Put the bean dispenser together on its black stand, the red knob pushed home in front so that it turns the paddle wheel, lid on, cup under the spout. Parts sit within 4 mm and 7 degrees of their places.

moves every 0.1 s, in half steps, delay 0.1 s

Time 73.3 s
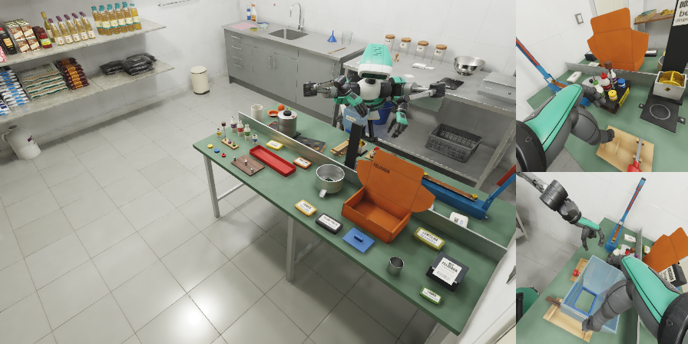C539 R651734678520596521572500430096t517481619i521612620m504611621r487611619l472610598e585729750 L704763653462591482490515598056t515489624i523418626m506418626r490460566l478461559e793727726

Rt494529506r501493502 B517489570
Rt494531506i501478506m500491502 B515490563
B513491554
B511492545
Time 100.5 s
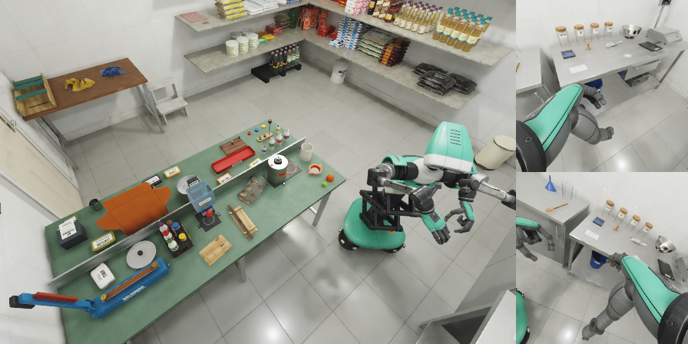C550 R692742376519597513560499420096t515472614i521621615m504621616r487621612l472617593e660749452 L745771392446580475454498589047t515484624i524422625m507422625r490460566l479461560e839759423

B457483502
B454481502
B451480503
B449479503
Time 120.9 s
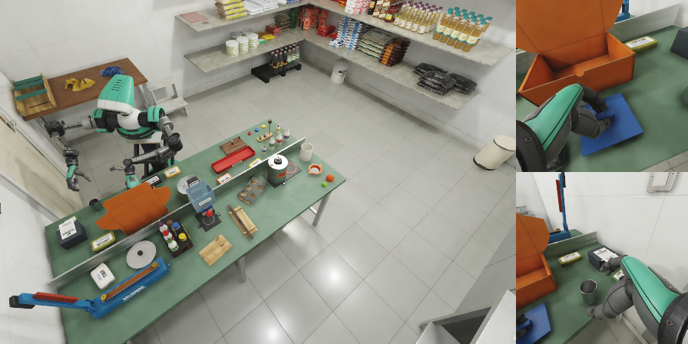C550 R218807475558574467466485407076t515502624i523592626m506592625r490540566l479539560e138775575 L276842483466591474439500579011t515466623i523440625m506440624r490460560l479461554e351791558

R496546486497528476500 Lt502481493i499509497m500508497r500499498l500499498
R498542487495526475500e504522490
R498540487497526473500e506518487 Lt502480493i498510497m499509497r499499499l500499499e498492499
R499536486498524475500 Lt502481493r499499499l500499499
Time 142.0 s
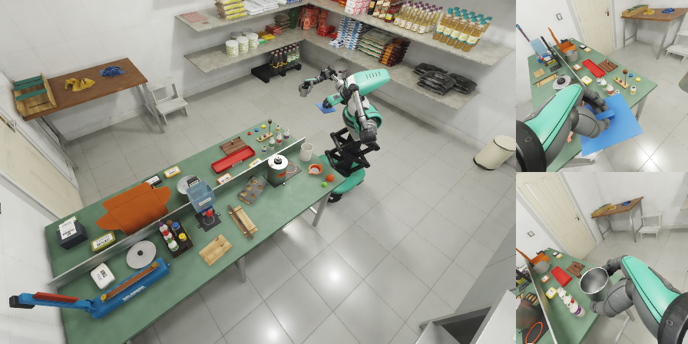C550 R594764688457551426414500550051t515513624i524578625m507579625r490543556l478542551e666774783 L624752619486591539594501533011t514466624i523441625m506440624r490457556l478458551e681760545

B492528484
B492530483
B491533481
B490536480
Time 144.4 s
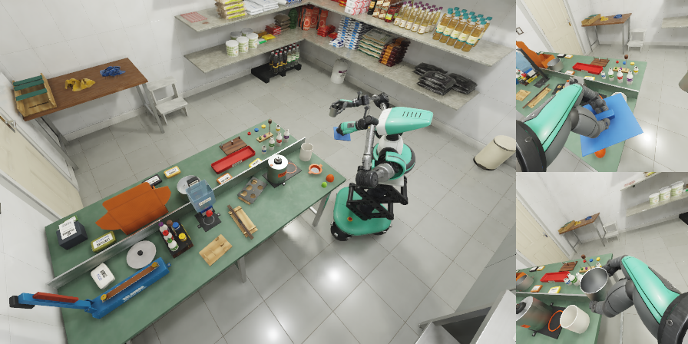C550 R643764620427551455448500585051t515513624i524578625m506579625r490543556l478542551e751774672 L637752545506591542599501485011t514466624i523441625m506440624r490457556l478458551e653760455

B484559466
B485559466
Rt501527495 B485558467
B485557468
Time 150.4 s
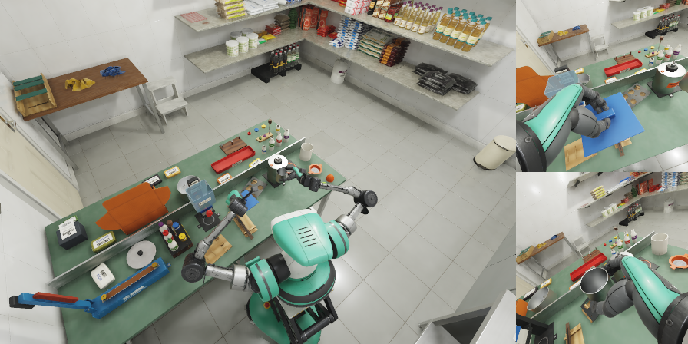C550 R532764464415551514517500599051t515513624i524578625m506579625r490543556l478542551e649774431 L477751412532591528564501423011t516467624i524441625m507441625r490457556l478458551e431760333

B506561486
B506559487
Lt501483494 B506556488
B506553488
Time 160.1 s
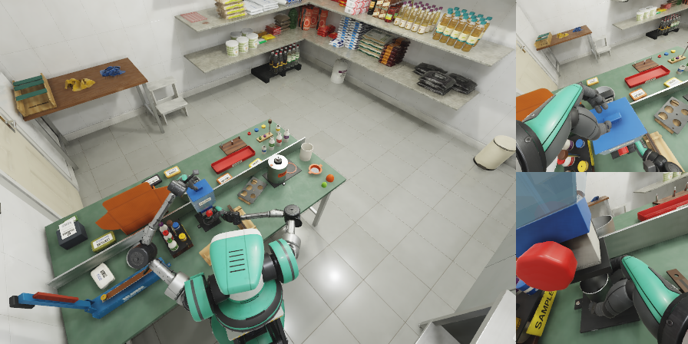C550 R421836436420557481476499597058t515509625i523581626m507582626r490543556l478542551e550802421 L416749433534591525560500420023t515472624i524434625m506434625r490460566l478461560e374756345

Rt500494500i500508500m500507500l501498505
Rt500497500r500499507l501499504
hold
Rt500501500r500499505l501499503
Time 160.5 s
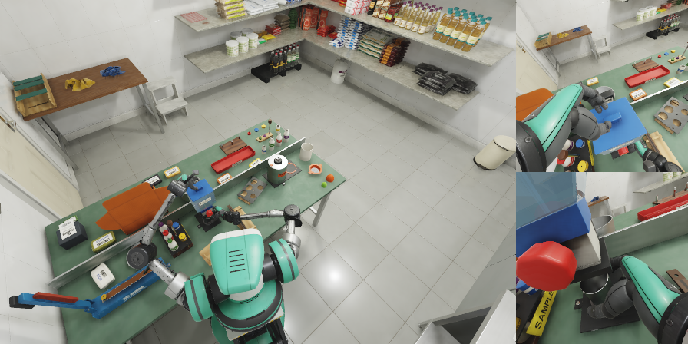C550 R421836436420557481476499597073t515503625i523590626m507590625r490541562l478540555e550802421 L416749433534591525560500420023t515472624i524434625m506434625r490460566l478461560e374756345

Rt500501500r500500502
Rr500500502l500499502
Rl500500502
R503498500
R516496503
R530492508
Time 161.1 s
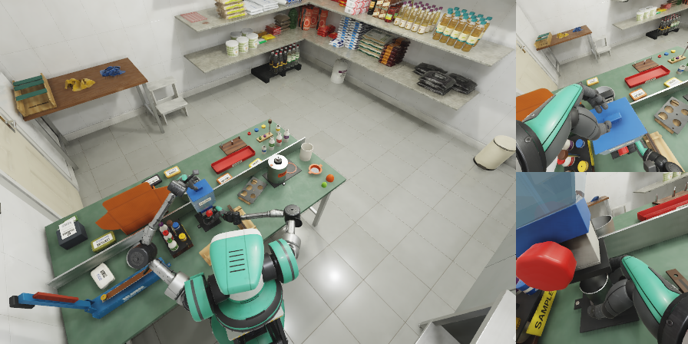C550 R421836437420557481476500597072t515503625i523590626m507590625r490540566l479539559e550801421 L416749433534591525560500420023t515472624i524434625m506434625r490460566l478461560e374756345

R545488510
R550486512
R553486512e550478488
R553486512e550476485 Le500496494
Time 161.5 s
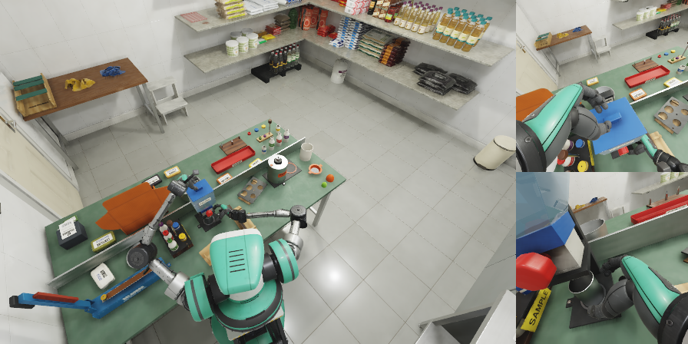C550 R431834439420557481477499597072t515503625i523590626m507590625r490540566l479539559e558799419 L416749433534591525560500420023t515472624i524434625m506434625r490460566l478461560e374756345

R552484513e550478482
R550478512e547476480
R549468511e544470480
R545456510e541466480
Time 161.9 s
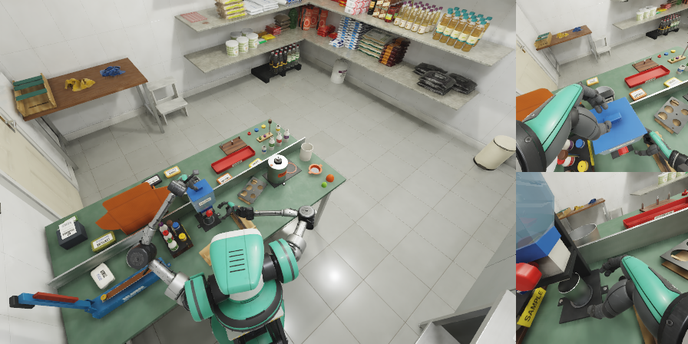C550 R442830442420557481477499597072t515503625i523590626m507590625r490540566l479539559e569795415 L416749433534591525560500420023t515472624i524434625m506434625r490460566l478461560e374755344

R533460508e533472483
R522470506e520480489
R511484502
hold
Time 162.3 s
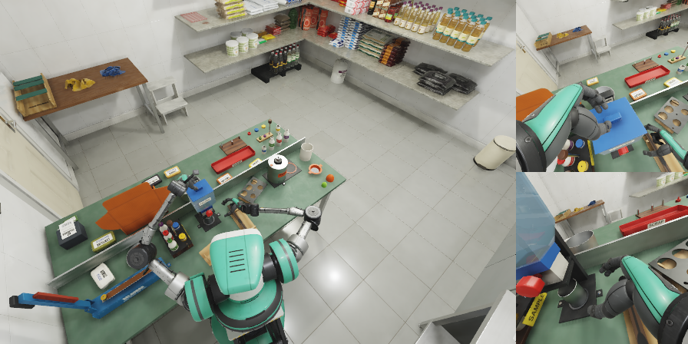C550 R448822443420557481476499597072t515503625i523590626m507590625r490540566l479539559e576789411 L416749433534591525560500420023t515472624i524434625m506434625r490460566l478461560e374755344

hold
hold
R500500500 L499484489
L497468476t500504500i499496500m500497500
L500460455t500509500i499491500m500491500
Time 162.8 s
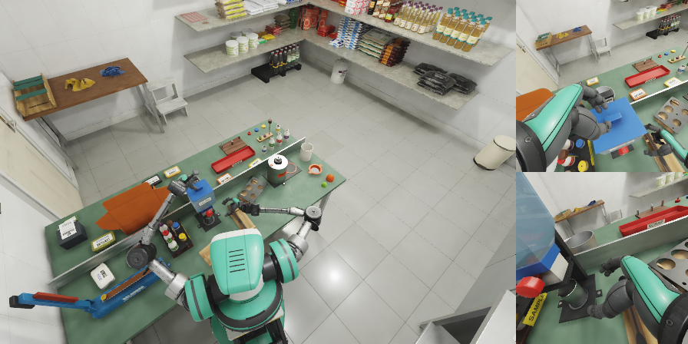C550 R449822443420557481476499597072t515503625i523590626m507590625r490540566l479539559e576788411 L416748433534591525560500420023t515472624i524434625m506434625r490460566l478461560e374754344

L506462441t500513500i500487500m500487500
L507468446
L506480460
L504490480
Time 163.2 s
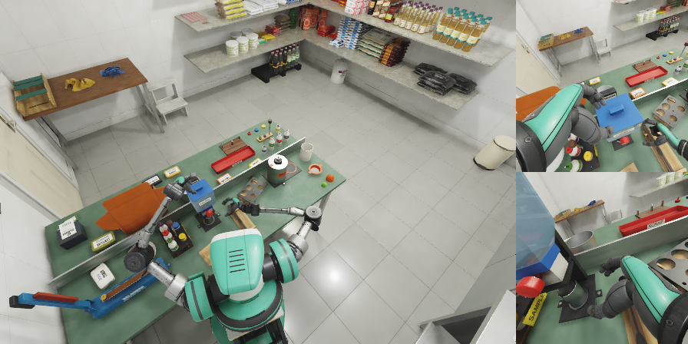C550 R449822443420557481476499597072t515503625i523590626m507590625r490540566l479539559e576788411 L417740422534591526560500420047t515484624i524422625m506422625r490460566l478461560e374752340

hold
hold
hold
hold
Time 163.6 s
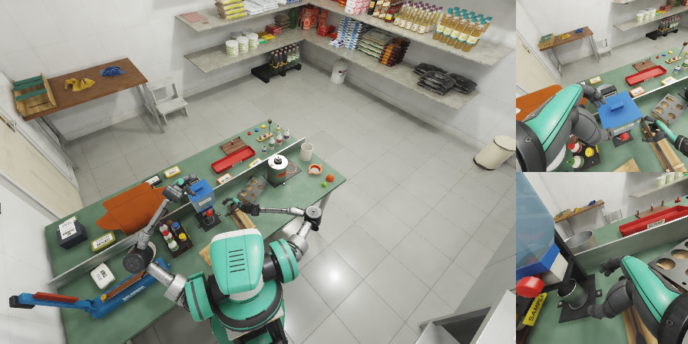C550 R449822443420557481476499597072t515503625i523590626m507590625r490540566l479539559e576788411 L417739420534591525560500420050t515486624i524421625m506420625r490460566l478461560e373751339

hold
hold
hold
hold
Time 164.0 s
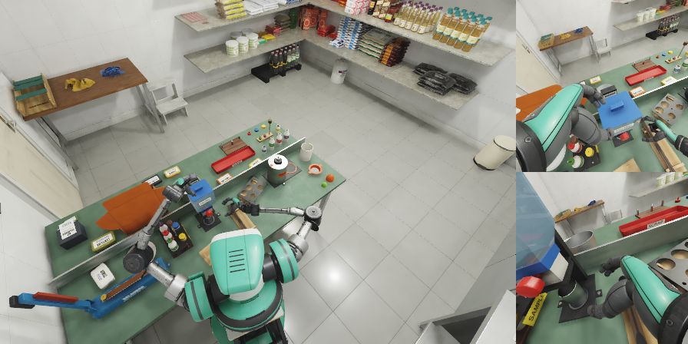C550 R449822443420557481476499597072t515503625i523590626m507590625r490540566l479539559e576788411 L417739420534591525560500420050t515486624i524421625m506420625r490460566l478461560e373751339

hold
hold
hold
hold
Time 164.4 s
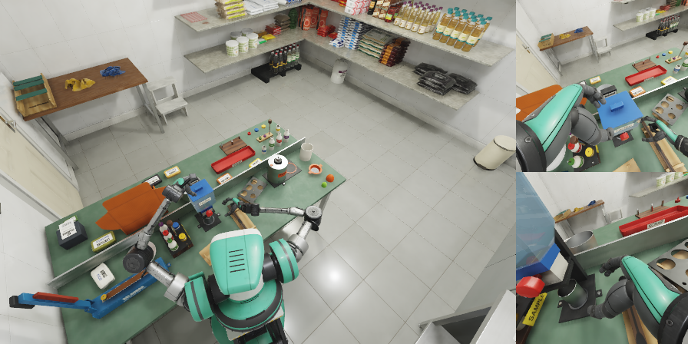C550 R449822443420557481476499597072t515503625i523590626m507590625r490540566l479539559e576788411 L417739420534591525560500420050t515486624i524421625m506420625r490460566l478461560e373751339

done
